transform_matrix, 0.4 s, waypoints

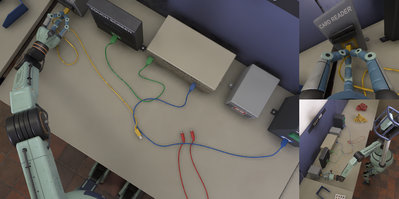R 600 534 52, 98 8 -16, -9 -57 -82, 6, tips 0 -9 145, 7 6 144, -14 5 146. Base. Camera 391 -9 1184, 10 6 -99, 54 -84 0
matrix: 0.157 -0.091 0.983 0.600 -0.821 -0.565 0.079 0.534 0.549 -0.820 -0.164 0.052; gripper: 0.006; thumb: 0.000 -0.009 0.145; index: 0.007 0.006 0.144; middle: -0.014 0.005 0.146
base: 0.000 0.000 0.000

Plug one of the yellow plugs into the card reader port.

matrix: 0.145 -0.091 0.985 0.612 -0.814 -0.577 0.067 0.531 0.563 -0.812 -0.157 0.051; gripper: 0.000; thumb: 0.000 0.001 0.140; index: -0.005 -0.002 0.136; middle: 0.006 -0.003 0.137
base: 0.000 0.000 0.001
